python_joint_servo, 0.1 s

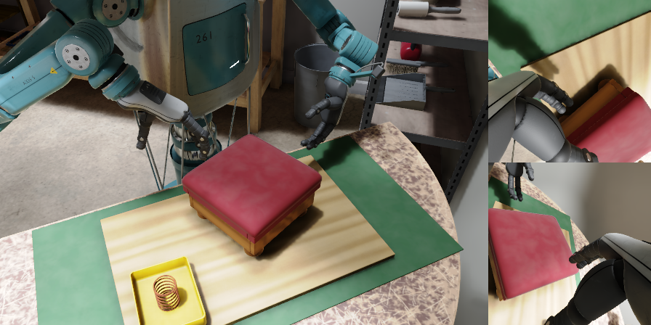R joints 5 65 24 137 84 -83 3, 374 -312 990, 0 0 -100, 80 60 0, 96, tips 15 -12 123, 21 104 125, 4 106 125. L joints 39 31 -41 111 74 -72 141, 444 7 894, 3 -100 -9, 1 -9 100, 73, tips 15 -3 125, 21 -91 126, 4 -91 126. Torso joints 264. Base. Camera 892 -621 1475, -54 51 -67, 69 72 -1
right.servo_j([0.086, 1.140, 0.416, 2.395, 1.461, -1.453, 0.045])
right.gripper.move(0.096)
right.move_thumb(0.015, -0.012, 0.123)
right.move_index(0.021, 0.104, 0.125)
right.move_middle(0.004, 0.106, 0.125)
left.servo_j([0.682, 0.538, -0.711, 1.930, 1.297, -1.260, 2.465])
left.gripper.move(0.073)
left.move_thumb(0.015, -0.003, 0.125)
left.move_index(0.021, -0.091, 0.126)
left.move_middle(0.004, -0.091, 0.126)
torso.move(0.264)
base.move(0.000, 0.000, 0.000)

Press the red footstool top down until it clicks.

right.servo_j([0.057, 1.120, 0.467, 2.390, 1.472, -1.483, 0.018])
right.move_index(0.021, 0.105, 0.125)
left.servo_j([0.690, 0.563, -0.688, 1.955, 1.329, -1.280, 2.475])
left.gripper.move(0.096)
left.move_thumb(0.015, 0.012, 0.123)
left.move_index(0.021, -0.103, 0.125)
left.move_middle(0.004, -0.106, 0.126)
